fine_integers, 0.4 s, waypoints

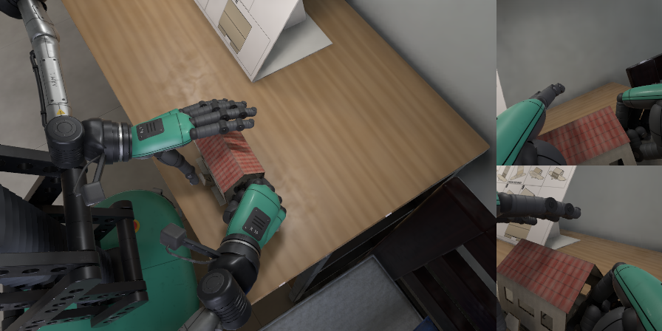R 403 -53 12, -4 64 -76, 82 46 34, 0, tips 21 44 81, 19 40 121, 6 43 74, -10 40 66, -22 39 60. L 366 -12 58, 54 -24 -81, -84 -19 -51, 96, tips 15 1 124, 27 -143 97, 4 -153 102, -17 -145 97, -38 -123 85. Base. Camera 361 -306 659, 9 41 -91, 96 -28 -3
40300,-5288,1220,-12149,-23651,-8329,0,2092,4388,8053,1861,4034,12091,604,4315,7440,-986,4032,6639,-2229,3861,6005,36603,-1220,5804,-21100,18687,-8785,9600,1533,71,12446,2714,-14324,9708,449,-15339,10173,-1722,-14452,9711,-3842,-12296,8521,0,0,0

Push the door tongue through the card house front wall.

40238,-5485,390,-12169,-23697,-8187,0,2090,4399,8059,1761,3933,12090,604,4315,7432,-1021,3978,6667,-2228,3861,5997,38437,-857,8247,-23142,19650,-7263,9600,1530,1,12447,2710,-14323,9711,450,-15279,10233,-1719,-14454,9708,-3846,-12297,8519,-10,-6,-3
